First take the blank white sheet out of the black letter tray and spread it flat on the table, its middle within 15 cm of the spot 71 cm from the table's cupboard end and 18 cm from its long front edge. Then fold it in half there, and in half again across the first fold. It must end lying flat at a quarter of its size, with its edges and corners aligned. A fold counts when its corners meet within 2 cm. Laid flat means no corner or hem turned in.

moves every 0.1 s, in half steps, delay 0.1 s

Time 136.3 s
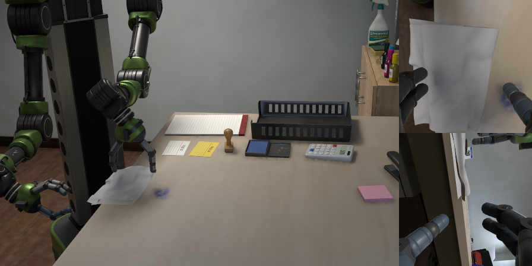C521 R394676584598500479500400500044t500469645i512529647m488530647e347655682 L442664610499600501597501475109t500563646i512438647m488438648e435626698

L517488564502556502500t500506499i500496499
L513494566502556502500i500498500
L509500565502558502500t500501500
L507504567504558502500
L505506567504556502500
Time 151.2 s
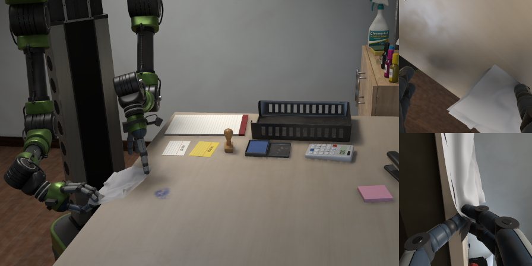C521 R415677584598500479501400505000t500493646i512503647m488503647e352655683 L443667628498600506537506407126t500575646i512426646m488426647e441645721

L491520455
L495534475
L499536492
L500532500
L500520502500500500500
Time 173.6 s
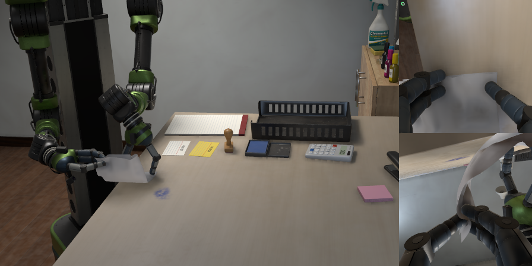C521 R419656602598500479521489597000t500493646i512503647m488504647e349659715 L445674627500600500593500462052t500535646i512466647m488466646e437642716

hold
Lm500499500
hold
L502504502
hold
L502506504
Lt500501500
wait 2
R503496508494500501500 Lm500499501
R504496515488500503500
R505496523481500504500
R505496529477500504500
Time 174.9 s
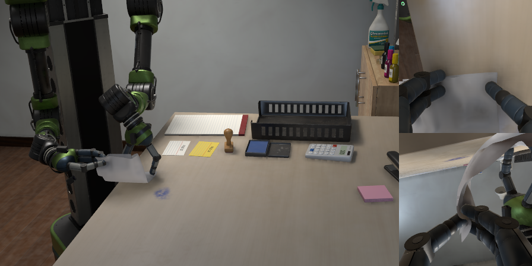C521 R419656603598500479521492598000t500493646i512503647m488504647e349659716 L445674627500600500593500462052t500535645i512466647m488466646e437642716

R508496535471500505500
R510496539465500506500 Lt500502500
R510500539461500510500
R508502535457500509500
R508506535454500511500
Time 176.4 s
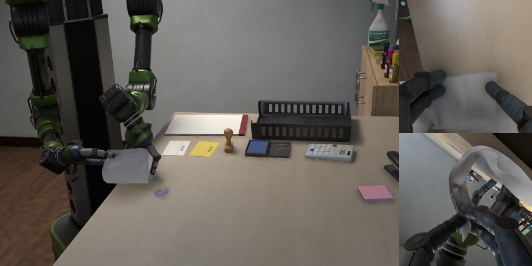C521 R423660621598500480515567573000t500493646i512503647m488504647e345658726 L445674627500600500593500462052t500535646i512466647m488466647e438642716

hold
R502500502498500500500
hold
Lm500498500
R500500502
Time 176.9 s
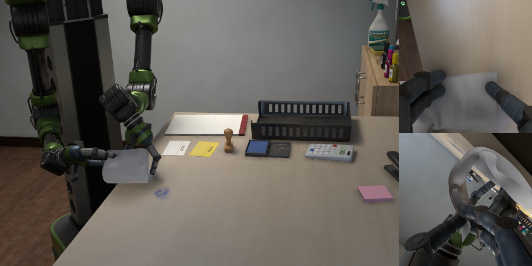C521 R423660622598499480515571569000t500493646i512503647m488504647e345658726 L446674627500600500593500462052t500535646i512466647m488466647e438642716

L501498506
L503484512
L507472531
L512466554m500499500
R502498504498500502500 L516458570m500501500
R501502506494500501500 L518444574t500499500
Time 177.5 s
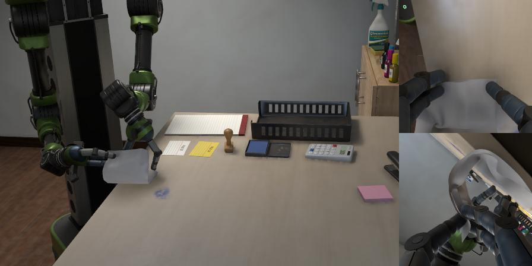C521 R423661622598499480515571569000t500493646i512503647m488504647e345658726 L446671631500600500593500462053t500536646i512466647m488465647e438644719

R503504508488500503500 L514426558
R503508510483500504500 L510410533m500501500
R503510510477500505500 L500412496
R503512512473500505500 L493430455
R502516516469500507500 L484454428
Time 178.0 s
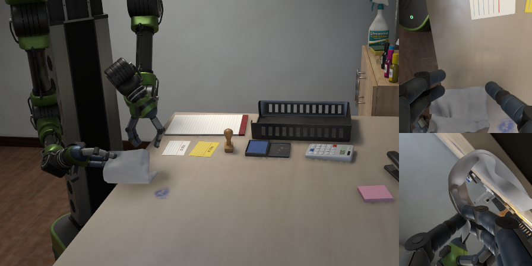C521 R424662623598500480513577563000t500493646i512503647m488504647e345658726 L449656641500600499593500462052t500535646i512466647m488466647e439645721

R504520519467500506500 L480474413
R504526519465500508500 L481486419
R504526519463500508500 L484492432
R502526516465500508500 L489494453
R503522512467498508500
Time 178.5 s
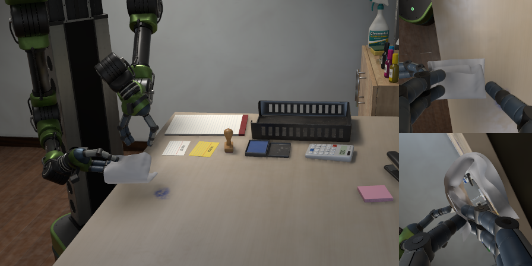C521 R424667627598500479509590542000t500493646i512503647m488504647e345658724 L446650624500600501593500462052t500535646i512466647m488466647e437634706

R503518510471498507500
R501512506475498505500
R501510506479500504500
R502508504483500504500
R502506504488500503500
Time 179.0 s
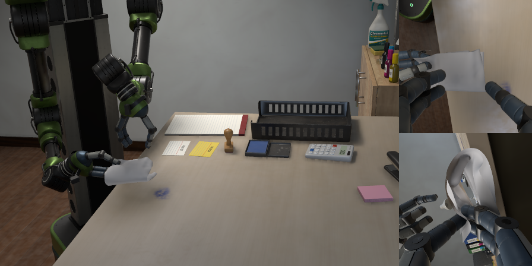C521 R425671628598500480505597522000t500493646i512503647m488504647e346658721 L445649621500600500593500462052t500535646i512466647m488466647e436632704

hold
hold
hold
R500500502
L500492502
Re503486492 L500484502e500484500
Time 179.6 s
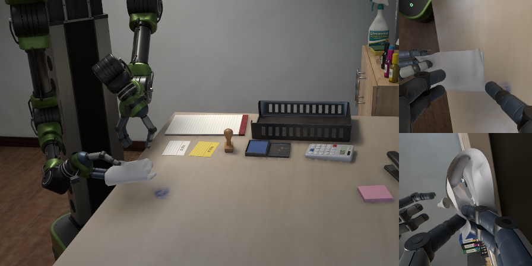C521 R425672629598500480504598517000t500493646i512503647m488504647e347658720 L445649621500600500593500462052t500535646i512466647m488466647e436632704

R502500502e503474488 L500472502e500472500
Re506462483 L500464502e500462502
Re506460481 L502460502e500460500
R500498502e506462483 L502462502e500462500
Re504468484 L502466502e500468500
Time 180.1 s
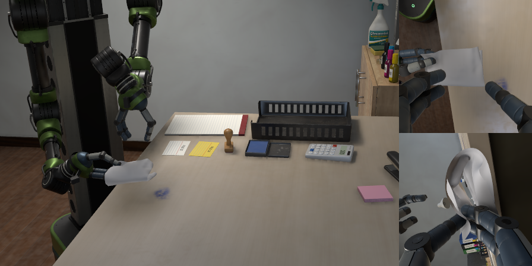C521 R425672629598500480504598517000t500493646i512503647m488504647e347653718 L445643621500600500593500462052t500535646i512466647m488466647e436627704

L500476502e500478500
hold
hold
hold
L504506502500494504500t500502500i500498500m500498500
L508516503501486510500t500511500i500489500m500490500
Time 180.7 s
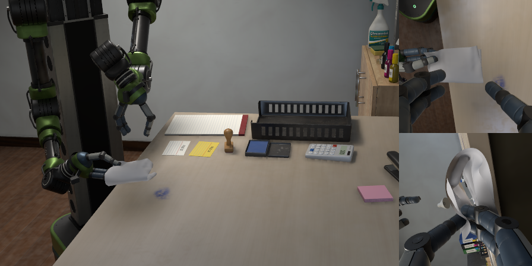C521 R425672628598500480504598517000t500493646i512503647m488504647e348649716 L445639621500600500593500462052t500535646i512466647m488466647e436622704

L512524501502480514500t500517500i500483500m500484500
L514530500504476519500m500486500
L514532500504474521500
L516536500504470523500
L518540500503468525500
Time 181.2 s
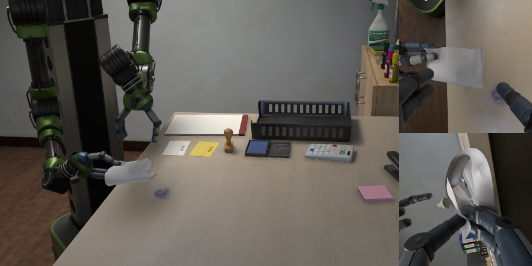C521 R425672628598500480504598517000t500493646i512503647m488504647e348649716 L447645620490599501596510476084t500551646i512450647m488450647e439622703

L520544500505466527500
L518542502503464527500
L516534502501462526500
L512524503497460526500
L510516503495460526500
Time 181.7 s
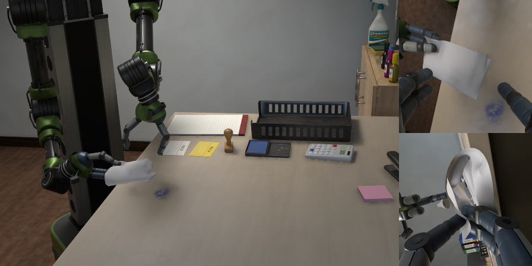C521 R425672628598500480504598517000t500493646i512503647m488504647e348649716 L450653620471596498596529501086t500552646i512449647m488449647e446621703

L508512503493458523500
L506510501493460523500
L506510503494460521500
L506510503496464522500
L506508503496466520500
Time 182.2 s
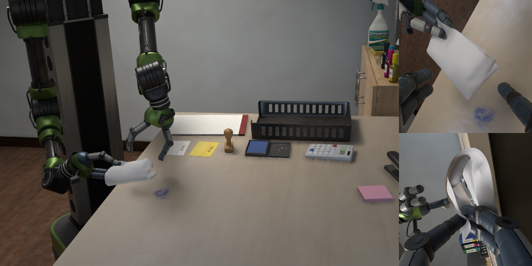C521 R425672629598500480504598517000t500493646i512503647m488504647e348649716 L451657619457589483585546527086t500552646i512449647m488449647e450624706

L504510502496470518500
L498516500494474515500
L490524497495476511500
L483532494497482508500
L479536494497488506500
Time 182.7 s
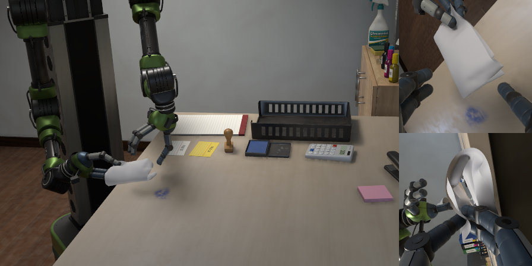C521 R425672629598500480504598517000t500493646i512503647m488504647e348649716 L451660619452582470570557543086t500552646i512449647m488449647e452627710

L481532494
L484528496
hold
L496508502
hold
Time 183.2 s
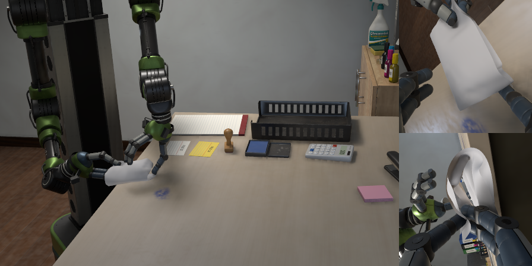C521 R425672629598500480504598517000t500493646i512503647m488504647e348649716 L447667617451581467567559546086t500552646i512449647m488449647e451629712

hold
hold
L500502502
L500504502
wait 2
R502498498498502500500
R503498494498506502500
R503498492496508502500 Lt500502499
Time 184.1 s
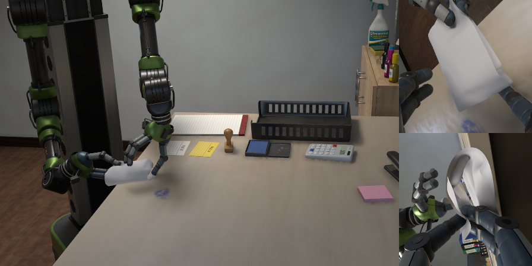C521 R425672628598500479504599517000t500493646i512503647m488504647e348649716 L447667617452581467567559546085t500551646i512449647m488449647e451629712

R501498492496510502500
R503498492496508502500
R503498492496508502500 Lt500503500
L500502502
hold
